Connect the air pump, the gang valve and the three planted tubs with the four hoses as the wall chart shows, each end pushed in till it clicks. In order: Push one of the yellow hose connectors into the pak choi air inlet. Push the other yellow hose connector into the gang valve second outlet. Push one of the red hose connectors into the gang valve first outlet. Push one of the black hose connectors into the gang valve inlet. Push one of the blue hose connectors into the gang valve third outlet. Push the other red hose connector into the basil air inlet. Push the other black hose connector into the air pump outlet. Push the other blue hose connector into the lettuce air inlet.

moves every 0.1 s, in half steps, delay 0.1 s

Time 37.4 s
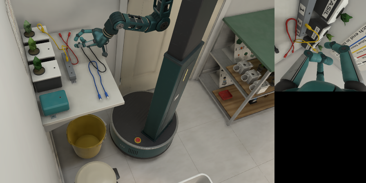C553 R452730494407534488468407482031t500527615i519511653m481511652e555713528

R461446550554484521500
R458460554559488515500
R457474556558492509500
R457486556559494500500
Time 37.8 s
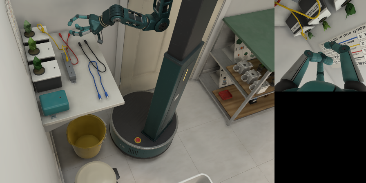C553 R443717504404524486489419443031t500527615i519511653m481511652e553713527

R456498554559494493500
R457510552559494487500
R458520549557496481500
R459526547556496478500
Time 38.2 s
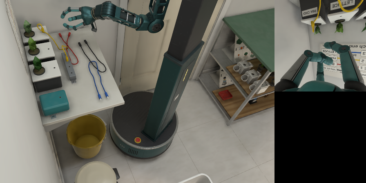C553 R434717517406532492491452413031t500527615i519511653m481511652e545713524

R463534543554496474500
R467540539550494469500
R471544536547494466500
R472548535547494464500
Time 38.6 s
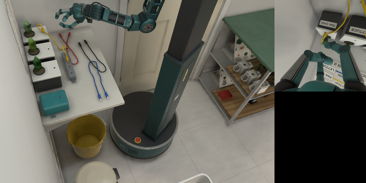C553 R425724527414551505490493401031t500527615i519511653m481511652e535712522

R475552530545494460500
R478556527542494457500
R483558523539492456500
R486558520539490454500
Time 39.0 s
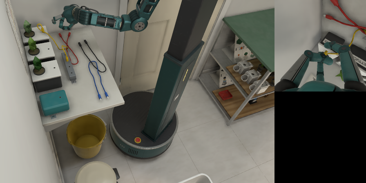C553 R420736534431569522498529404031t500527615i519511653m481511652e523709519

R491558516536490453500
R494556513532490452500
R497550510528490454500
R500542506526490459500
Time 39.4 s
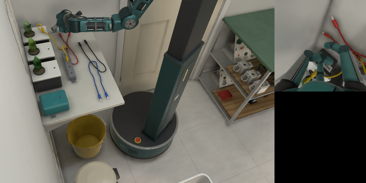C553 R419750539456581539520551417031t500527615i519511653m481511652e511704516

R503530503517494470500
R503516503510496481500
R503506501505498490500
hold
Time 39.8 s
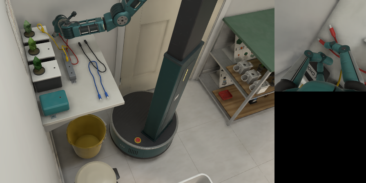C553 R419756540474583550537556426031t500527615i519511653m481511652e502699514

hold
hold
R497512514498500501500
R492524526
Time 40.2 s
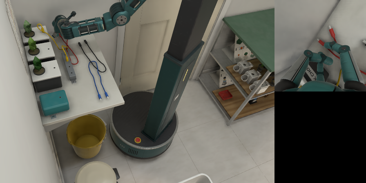C553 R419757540475583550538556426031t500527615i519511653m481511652e502698513

R494526524
R495524515499498503500
R498520505
R501516502
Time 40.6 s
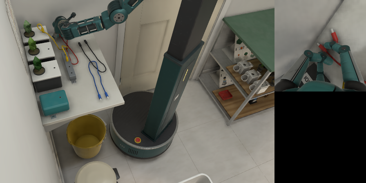C553 R418763545474583549538555426031t500527615i519511653m481511652e499696515

R500512500
R500510500
hold
Ri502501501m499501501
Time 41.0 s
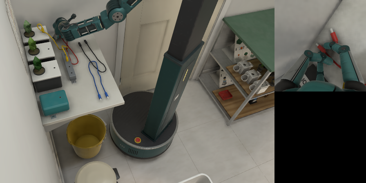C553 R418764545473583549538556426029t500527615i518510652m482510652e497695515

Ri503502502m498501502
Ri505503503
Ri506503503m496502503
Ri507504504m495503503
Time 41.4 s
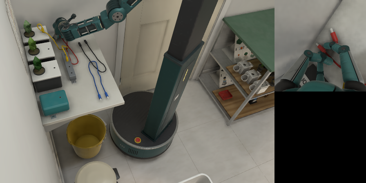C553 R418764544473583549538556426028t500527615i518510652m483510652e497695515

Ri491495500m509495500
Ri484490492m519489489
Ri485491492m518490489
Ri492497496m511495492
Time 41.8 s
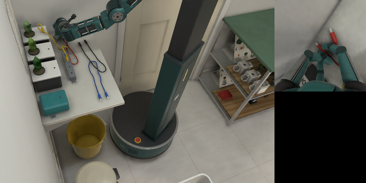C553 R418765544473583549538556426019t500527615i512507651m489507651e497695515

Ri493497497m510496494
Ri493497498m510496495
Ri493498498m510496495
Ri493498498m509496495
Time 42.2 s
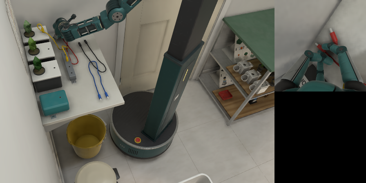C553 R418765544473583549538556426020t500527615i512507651m489506650e497695515

Ri494498498m509496495
Ri494498497
hold
hold
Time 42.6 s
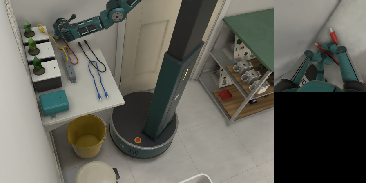C553 R418764544473583549538556426020t500527615i512507651m489507650e497695515

hold
Ri490494497m510494496
Ri482489488m518490487
hold
hold
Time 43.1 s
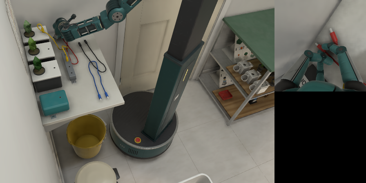C553 R418764544473583549538556426019t500527615i512507652m489506651e497695515

Rm517490488
hold
hold
hold
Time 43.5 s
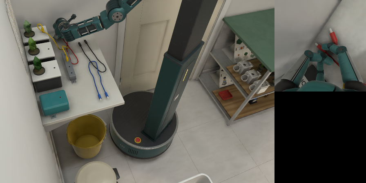C553 R418765545473583549538556426018t500527615i512507651m490506650e497695515

hold
R500496500
R500488500
R503480501496504508500
R506476500493506515500
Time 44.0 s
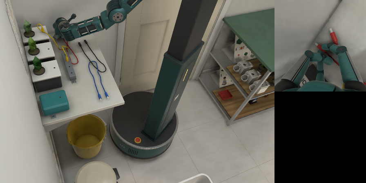C553 R418764545474583549538556426019t500527615i512507651m490506650e498696515

R515474499486508526500
R523474498477512536500
R529476498473514542500
R531474497470516545500
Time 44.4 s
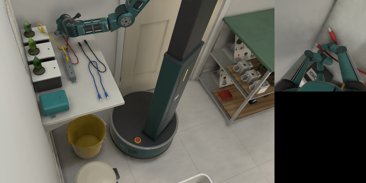C553 R421758544461582541523552418019t500527615i512507651m490506650e510704518

R534474494467518544500
R535476492464518543500
R536476487464518541500
R537478485461518540500
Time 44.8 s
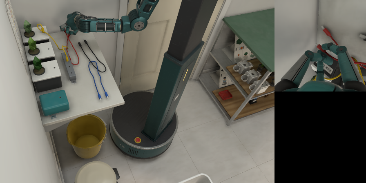C553 R427753542439574528497532405019t500527615i512507651m490506650e527710521

R539480479460518536500
R542482474457518535500
R543486467454518532500
R547490464453518530500
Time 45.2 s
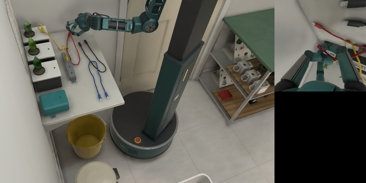C553 R436747538423561516479498402019t500527615i512507651m490506650e541713524

R546492458452518526500
R546494451451518522500
R544496446450518520500
R543500442449518516500
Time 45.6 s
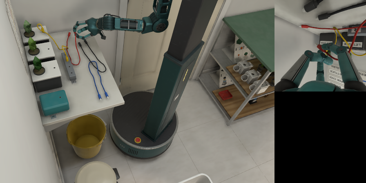C553 R446745528413549507469459414018t500527615i512507651m490506650e554713527

R541500436445518513500
R539502431444518510500
R538504422444518503500
R535506415446518498500
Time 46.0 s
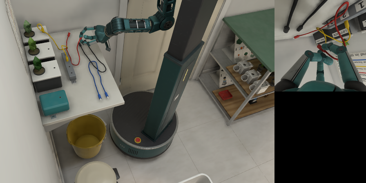C553 R455745514409541503465426443019t500527615i512507651m490506650e561712531

R527508405447520496500
R515512401448520491500
R492514403455522487500
R470514411465524485500
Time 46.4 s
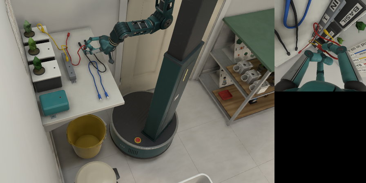C553 R462747494411545500456412483019t500527615i512507651m490506650e557713532

R448514432476522487500
R434510454488518490500
R435506474495512493500
R447502489499508496500
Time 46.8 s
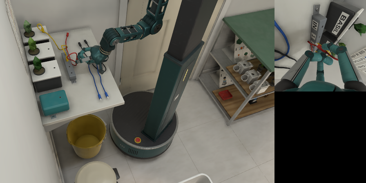C553 R452750479415553506447415508019t500527615i512507651m490506649e542713519

R467500497501504497500
R483500500502502499500
R494500500
hold
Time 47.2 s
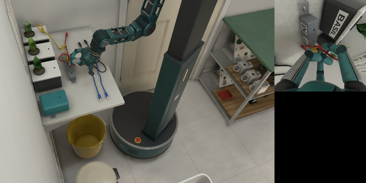C553 R444751478417555510446416510019t500527615i512507651m490506649e535711514

hold
hold
R500506500
R498512501499500504500
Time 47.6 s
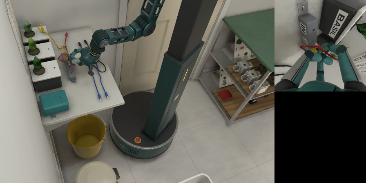C553 R444750478417555510446416510018t500527615i512507651m490506649e534711514

R498512501
R500510500
R500508500
R500510500
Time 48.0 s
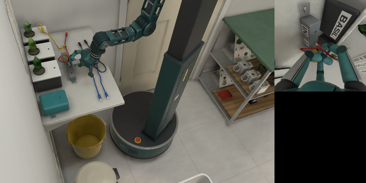C553 R443753478416553510448415510019t500527615i512507651m490506649e535711514

R500510500
R500508500
R500506500
hold
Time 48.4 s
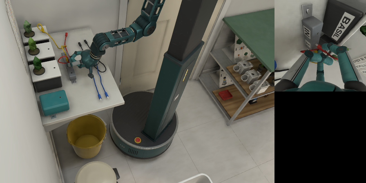C553 R444754478416553510448415510019t500527615i512507651m490506649e535711514

hold
hold
R498508501
R498512501
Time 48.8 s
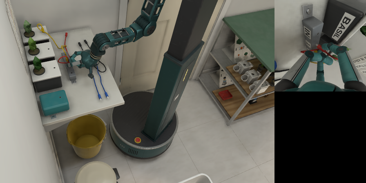C553 R444755478416553510448415510019t500527615i512507651m490506649e535711514

R498512501
R500514500
R500516500
R498518501
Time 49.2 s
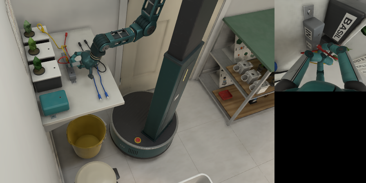C553 R443756478415552510449415510019t500527615i512507651m490506649e535711514

R498518501
R498516501
R498514501
hold
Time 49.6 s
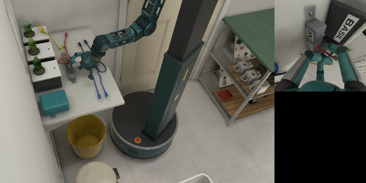C553 R443757478415552510449415510019t500527615i512507651m490506649e535711514

R498514501
hold
hold
R498502501
R498492501
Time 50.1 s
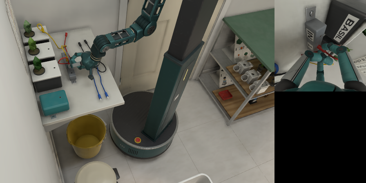C553 R443757478415552510449415510019t500527615i512507651m490506649e535711514

R498492501
hold
hold
hold
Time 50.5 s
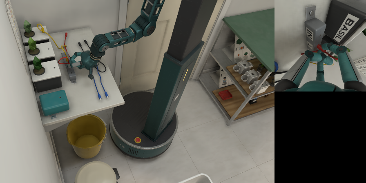C553 R444756478416553510447416510018t500527615i512507651m490506649e535712514

Rt500500498i500500498m500500498
Ri509505498m491505498
Ri509505498
Ri509505498m491505498
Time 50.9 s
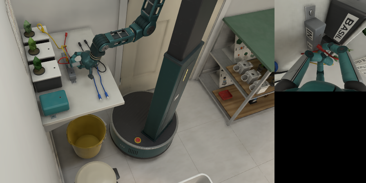C553 R443756478416553510448415510021t500527614i514508650m488507648e535711514

Rt500500502i504502502m492504502
Ri500500503m498501504
R500502500i497499504m502499504
Rm503498503
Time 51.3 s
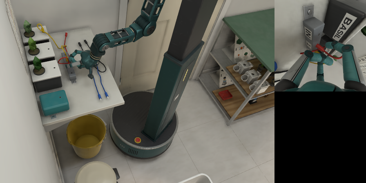C553 R443755478416553510448415510035t500527615i522513650m478513649e535711514

Rm502499502
hold
hold
R508498499
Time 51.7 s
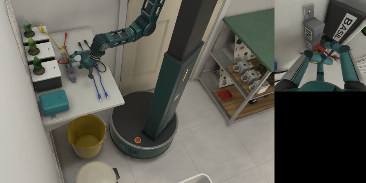C553 R443756478416553510448415510031t500527615i519511653m481511652e535711514

R518496498
R531488497
R543480495
R549470493
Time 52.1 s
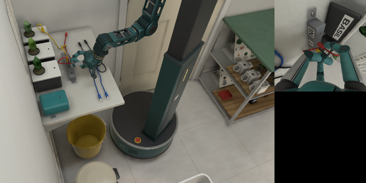C553 R448754477416553510448415510031t500527615i519511653m481511652e537712516

R547464494503498501500
R536456500506488506500
R524452506513478512500
R511450517523470515500
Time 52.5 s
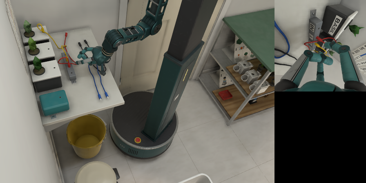C553 R457745476414550506450413504031t500527615i519511653m481511652e543713519

R501450527530464519500
R495456534537462519500
R493462541542464517500
R491470546545468512500
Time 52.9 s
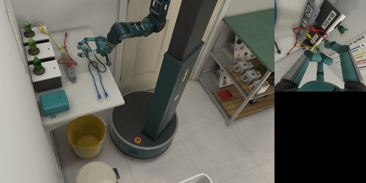C553 R457734482408539492465411470031t500527615i519511653m481511652e549713525

R492476548548472508500
R491484550551474505500
R491490552553476500500
R491496552554478495500
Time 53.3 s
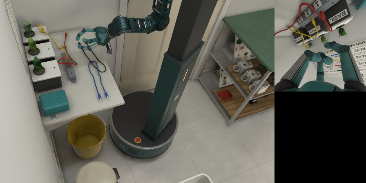C553 R455730493409538486480428434031t500527616i519511653m481511652e554713529

R491502552554480491500
R491510550555482487500
R492514548554484485500
R490518544553486481500
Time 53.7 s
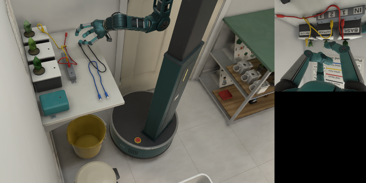C553 R454731505414551490489462408031t500527615i519511653m481511652e555713529

R490522542551486477500
R491526539550488473500
R492530537549488470500
R493534532546488468500
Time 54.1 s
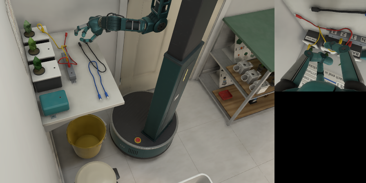C553 R452736514426567504496501400031t500527615i519511653m481511652e551713526

R493536528545488467500
R494538524544488463500
R494540519541488462500
R495542515539490460500
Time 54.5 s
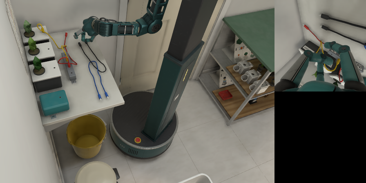C553 R451745521444580523510534407031t500527615i519511653m481511652e544713522

R495542510539490460500
R496538506535488462500
R497532503530490466500
R499522503521494475500
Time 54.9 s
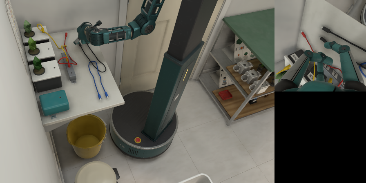C553 R450754523466584543531553421031t500527615i519511653m481511652e534712517

R499512503514496484500
R500506500505498492500
R500502500
hold
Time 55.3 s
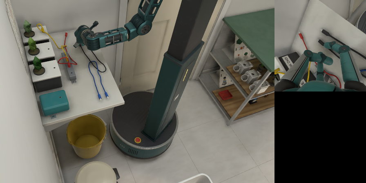C553 R450757524474583550538556427031t500527615i519511653m481511652e530710514

hold
hold
R494512513
R488522526
R489524521
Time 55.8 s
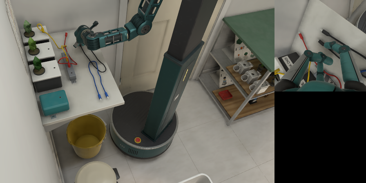C553 R450758525474583549538556426031t500527615i519511653m481511652e529710515

R494522513500502500500
R496520506
R499516503
R500512500
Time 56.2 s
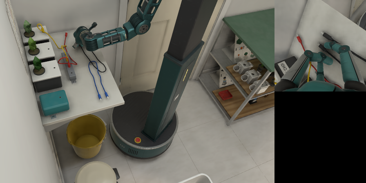C553 R448763528474583550538556426031t500527616i519511653m481511652e527710515

R500510500
hold
Ri502501501m500500501
Ri503502502m499500502
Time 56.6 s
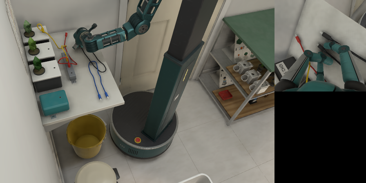C553 R448764528474583550537556426029t500527615i518510652m482511652e527710515

Ri504502502
Ri493496501m509495501
Ri484491494m519489489
Ri486492494m517490489
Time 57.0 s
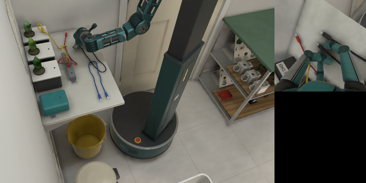C553 R448764528474583550537556426027t500527615i517510652m484509653e527710515

Ri493497496m512494491
Ri493497497m509496494
Ri493497497m509496495
Ri493497497m508497495
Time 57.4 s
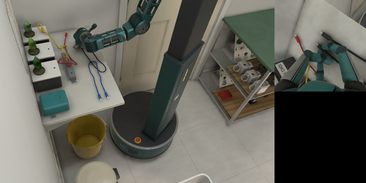C553 R448764528474583550537556426019t500527615i513508652m490506649e527710515

Ri493497498m508497496
Rt500500499i493497498m508497496
Ri494497498m508497496
hold
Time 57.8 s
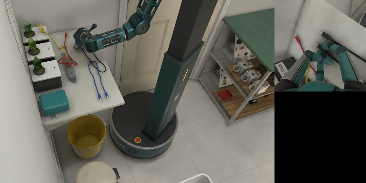C553 R448764528474583550537556426019t500527615i513508652m490506650e527710515

hold
Rt500500501i482490488m518490487
Ri481489488
Rm517490488
Ri482490489
